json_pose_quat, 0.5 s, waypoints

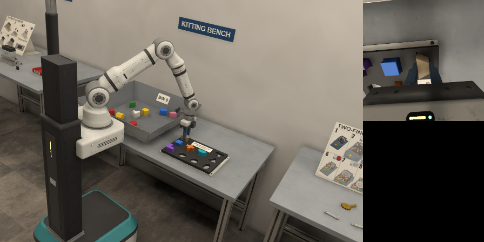R 511 -273 47, 0 -1 -100, 100 9 0, 25. Base. Camera -869 -1147 945, 75 50 -44, 60 -79 13
{"arm": {"position": [0.511, -0.273, 0.047], "rotation": [0.001, 0.676, 0.737, -0.003], "gripper": 0.025}, "base": [0.000, 0.000, 0.000]}

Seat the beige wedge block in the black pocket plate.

{"arm": {"position": [0.511, -0.273, 0.040], "gripper": 0.000}}
